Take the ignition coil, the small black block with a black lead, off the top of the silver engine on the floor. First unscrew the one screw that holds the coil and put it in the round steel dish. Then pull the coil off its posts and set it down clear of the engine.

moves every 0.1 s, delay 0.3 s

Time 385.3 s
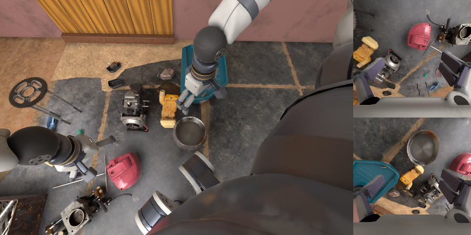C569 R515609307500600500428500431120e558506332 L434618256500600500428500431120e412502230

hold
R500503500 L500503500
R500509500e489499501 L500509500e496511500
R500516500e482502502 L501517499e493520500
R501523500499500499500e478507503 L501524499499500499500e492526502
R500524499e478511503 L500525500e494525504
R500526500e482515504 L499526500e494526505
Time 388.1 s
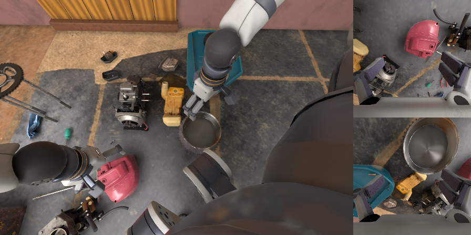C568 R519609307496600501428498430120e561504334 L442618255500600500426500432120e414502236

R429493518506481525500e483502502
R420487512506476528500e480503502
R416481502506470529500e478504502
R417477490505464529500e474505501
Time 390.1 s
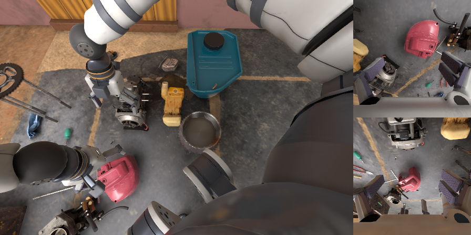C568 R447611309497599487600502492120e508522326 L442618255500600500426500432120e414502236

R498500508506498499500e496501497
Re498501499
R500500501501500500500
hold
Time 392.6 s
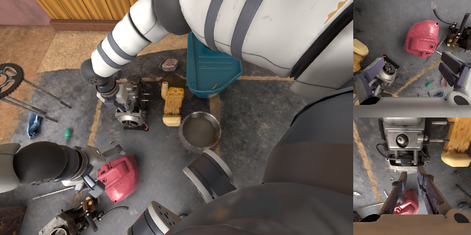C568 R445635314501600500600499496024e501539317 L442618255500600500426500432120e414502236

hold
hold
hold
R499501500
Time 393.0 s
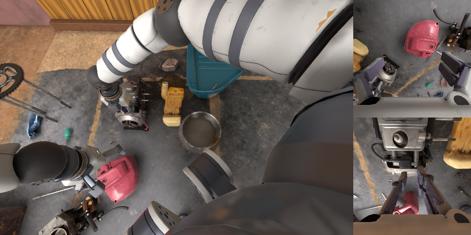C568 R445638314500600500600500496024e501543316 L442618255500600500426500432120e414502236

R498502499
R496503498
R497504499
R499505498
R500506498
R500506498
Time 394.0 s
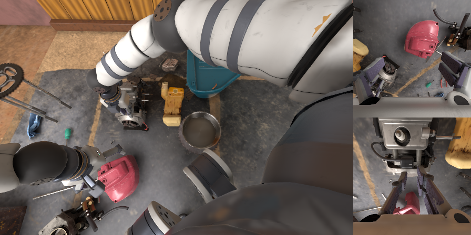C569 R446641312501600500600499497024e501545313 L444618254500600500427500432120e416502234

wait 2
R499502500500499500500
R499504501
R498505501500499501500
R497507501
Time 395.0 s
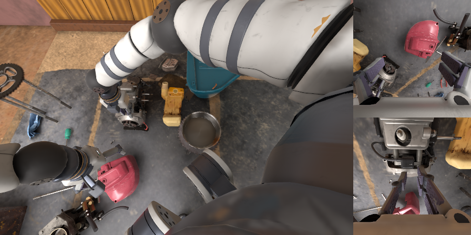C569 R445641312501600500600499497025e501546312 L444618254500600500427500432120e416503234

R495508501
hold
R500504500
R502500500
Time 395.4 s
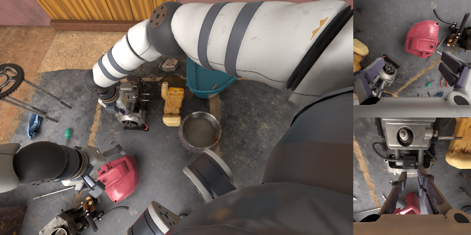C569 R444641312501600501600499497024e499546310 L444618254500600500427500432120e416503235

R503496500
R505494500
R509495500
R512499500
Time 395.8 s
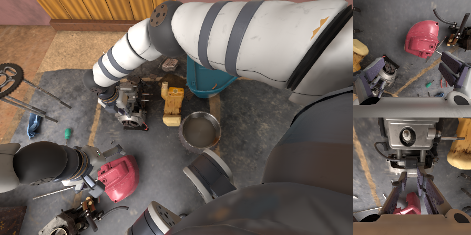C568 R443640313500600500600500497024e498545313 L442618255500600500426500432120e414502236

R509500500
hold
hold
hold
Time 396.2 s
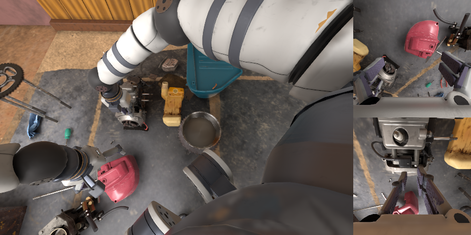C568 R446639313499600500600501497024e501542317 L442618255500600500426500432120e414502236

R501508500
R501514501
R498512500
R494502500
R495496500
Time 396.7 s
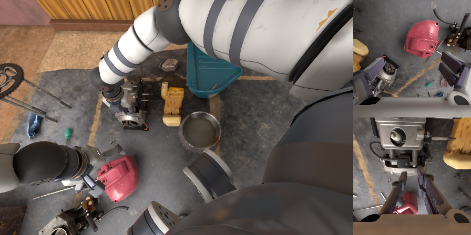C568 R447642313500600500600500497024e501544316 L442618255500600500426500432120e414502236

R497493500
R496493500
R494495500
R492498499
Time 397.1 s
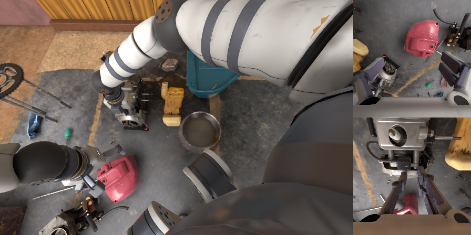C568 R446642313500600500600500497025e500545315 L442618255500600500426500432120e414502236

hold
R501499499
R510497501
R510503501
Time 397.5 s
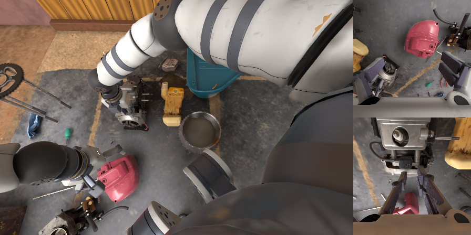C569 R446641311500600500600500498024e501545312 L444618254500600500427500432120e416502234

R506511501
R499510500
R494502500
R495495500
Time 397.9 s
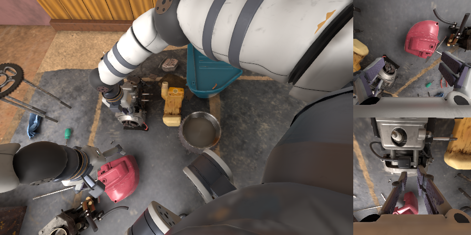C568 R447642313499600500600501497024e501544316 L442618255500600500426500432120e414502236

R497493500e501499502
R496493500
R494496499
R493499499
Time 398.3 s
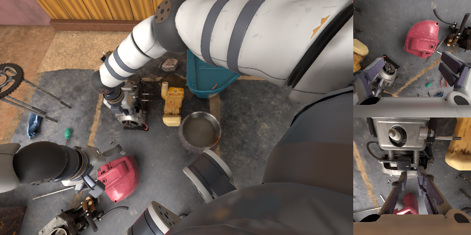C568 R446642313500600500600500497025e500544315 L442618255500600500426500432120e414502236

R493500499
R502499499
R510497500
R510503501
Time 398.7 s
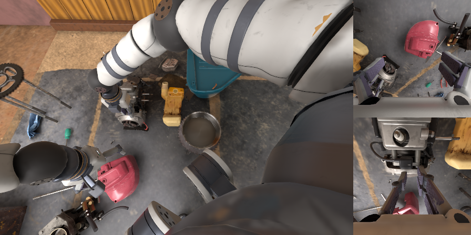C569 R446641312500600500600500498024e501545313 L444618254500600500427500432120e416502234

R505511501
R499510500
R494502500
R494495500
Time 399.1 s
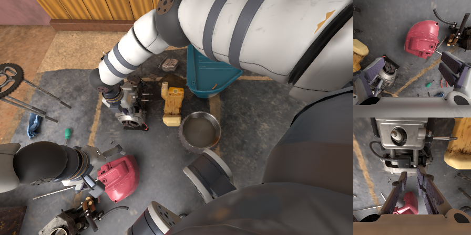C569 R449642312500600500600500498024e503545315 L444618254500600500427500432120e416502234

R497493500
R496493500
R494495500
R493499499
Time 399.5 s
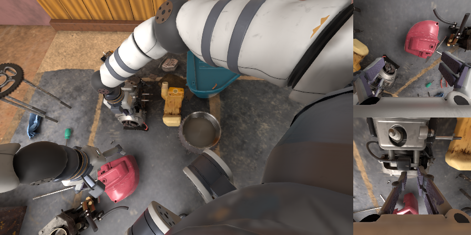C568 R446642313500600500600500497025e500545315 L442618255500600500426500432120e414502236

R493500499
R501499499
R509496500
R511503501
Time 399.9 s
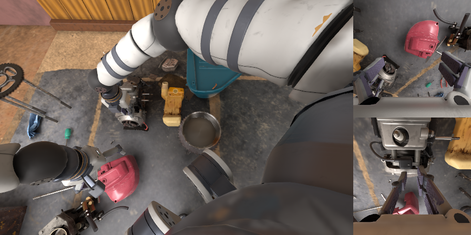C569 R446641312500600500600500498024e501545313 L444618254500600500427500432120e416502234

R506511501
R499511501
R494502500
R495495499
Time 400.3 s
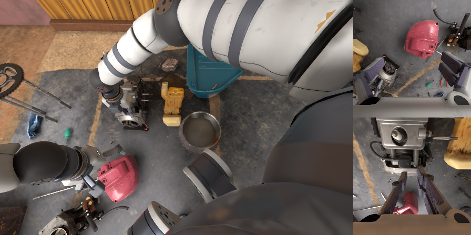C569 R449642311500600500600500498024e503544315 L444618254500600500427500432120e416502234

R497493499
R495493499
R494496499
R493499499
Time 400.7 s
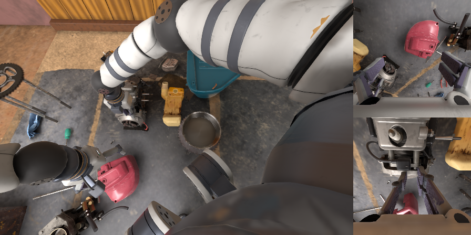C568 R446642313500600500600500497025e500544315 L442618255500600500426500432120e414502236

hold
R502498499
R509496500
R510503501
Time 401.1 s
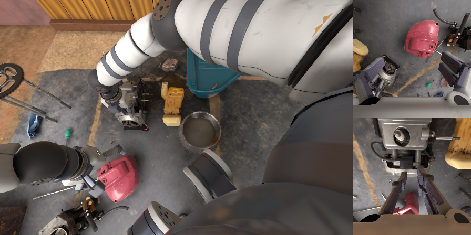C569 R446641312500600500600500498024e501545313 L444618254500600500427500432120e416502234

R506511501
R500511500
R494502500
R494496500e499502498
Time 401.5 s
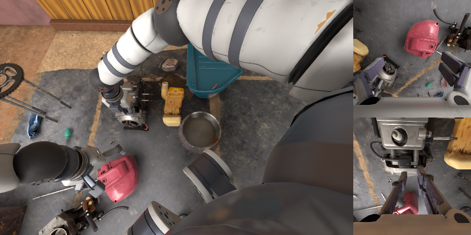C569 R449642311499600500600501498024e503544315 L444618254500600500427500432120e416502234

R497493500
R496493499
R494495499
R493499499
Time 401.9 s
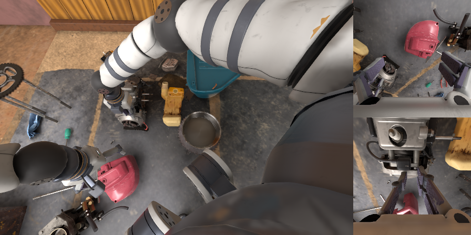C568 R446642313500600500600500497025e500545315 L442618255500600500426500432120e414502236

hold
R502498499
R509497500
R510503501
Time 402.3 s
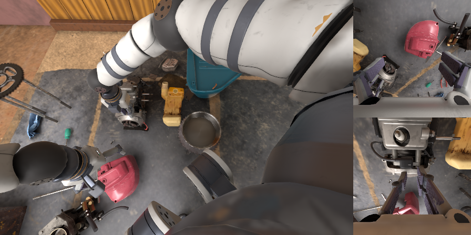C569 R446641312500600500600500498024e501545313 L444618254500600500427500432120e416502234

R506511501
R499510500
R494502500
R494495500
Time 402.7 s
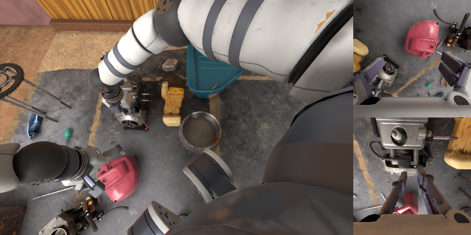C568 R447642313500600500600500497024e501544316 L442618255500600500426500432120e414502236

R497493500
R496493499
R494495499
R493499499
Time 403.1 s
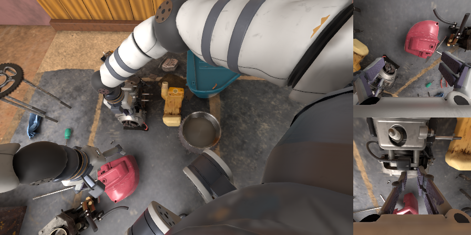C568 R446642313500600500600500497025e500544315 L442618255500600500426500432120e414502236

R493500499
R502499499
R509495500
R509495501
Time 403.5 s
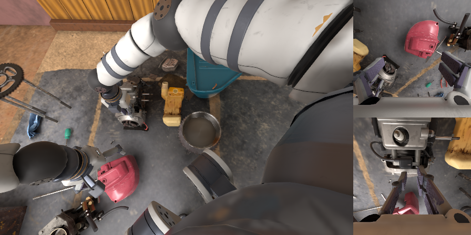C569 R446641311500600500600500498024e501545313 L444618254500600500427500432120e416502234

hold
hold
hold
R501508500
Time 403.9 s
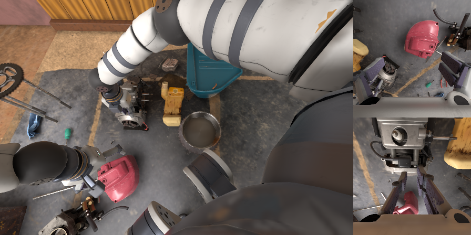C568 R446639313499600500600501497024e501542317 L442618255500600500426500432120e414502236

R502514500
R499511500
R495502500
R495496500
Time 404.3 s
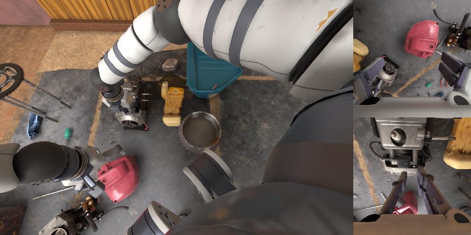C568 R446641313500600500600500497024e501544316 L442618255500600500426500432120e414502236

R497494499
R496493500
R494495500
R493498499
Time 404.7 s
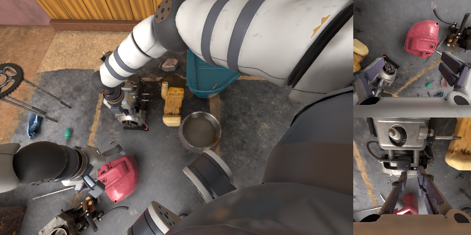C568 R446642313500600500600500497025e500544315 L442618255500600500426500432120e414502236

R493500499
R502499500
R510496501e508496511
R510503501e509501508
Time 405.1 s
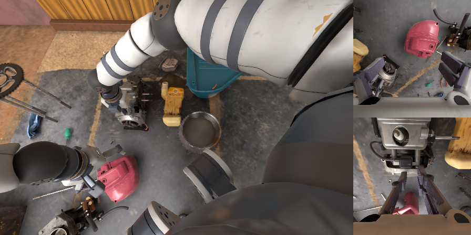C569 R446641311500600500600500498024e501544312 L444618254500600500427500432120e416502234

R505511500
R499511500
R495502500
R495495500
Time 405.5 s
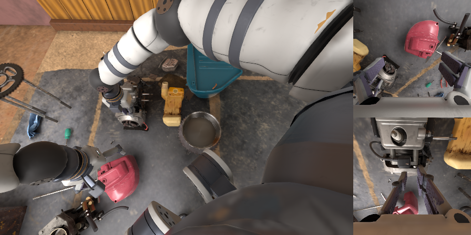C569 R449642311500600500600500498024e503545315 L444618254500600500427500432120e416502234

R497493500
R496493500
R494496500
R494500500
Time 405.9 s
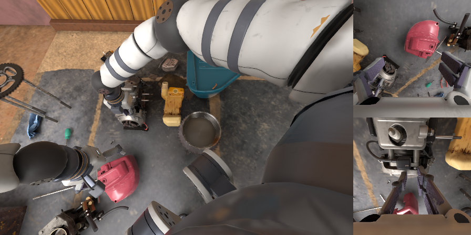C568 R446642313500600500600500497025e500545315 L442618255500600500426500432120e414502236

R496501499
R503498500
R510496500
R510503501
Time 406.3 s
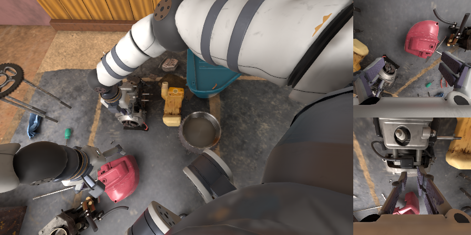C569 R446641311500600500600500498024e501545313 L444618254500600500427500432120e416502234

R506511501
R499510500
R494502500
R494496500
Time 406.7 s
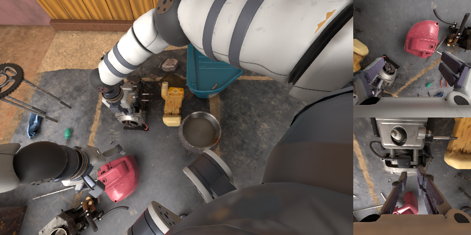C569 R449642311499600500600501498024e503544315 L444618254500600500427500432120e416502234

R497494499
R496493499
R494495499
R495500499
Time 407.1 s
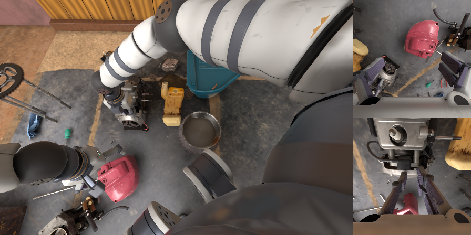C568 R446642313500600500600500497025e500544315 L442618255500600500426500432120e414502236

R496501499
R503497500
R510495500
R511502503
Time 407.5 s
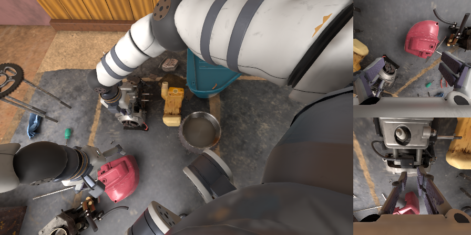C568 R444641313500600500600500497024e499544314 L442618255500600500426500432120e414502236

R506511503
R499511502
R494503500
R495496499
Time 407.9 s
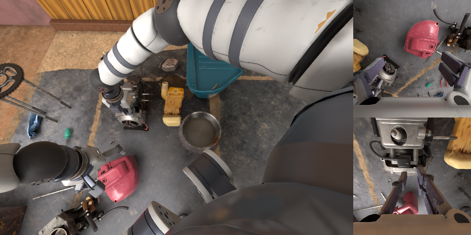C569 R449641312499600500600501498024e503544315 L444618254500600500427500432120e416502234

R497493498
R497495498
R496498497
R496500497
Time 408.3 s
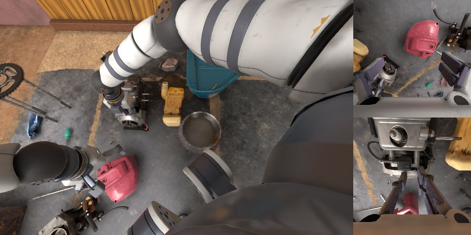C568 R445641313500600500600500497024e500544315 L442618255500600500426500432120e414502236

R497500498
R498501499
R499501498
R500498499e502501502
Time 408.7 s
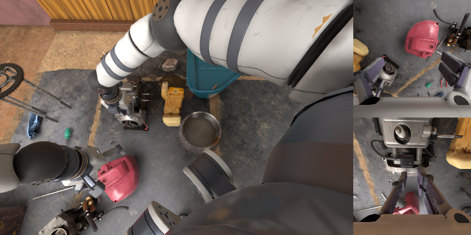C568 R444641312500600500600500497024e499544314 L442618255500600500426500432120e414502236

R502494499
R507493502
R510495502
R508498502
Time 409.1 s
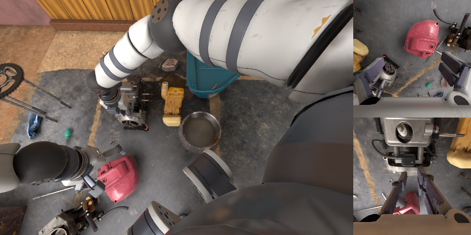C568 R443640312500600500600500497024e499544314 L442618255500600500426500432120e414502236

hold
hold
hold
R499499501500502500495
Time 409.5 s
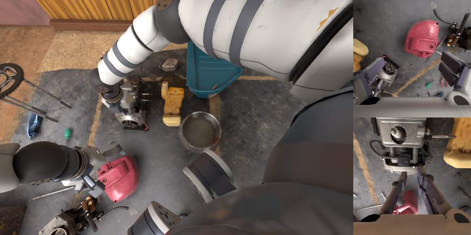C568 R447639312499600500600501497024e501541317 L442618255500600500426500432120e414502236

R499499503500505500500
R501501505500506500500
R504503506500506500500
hold
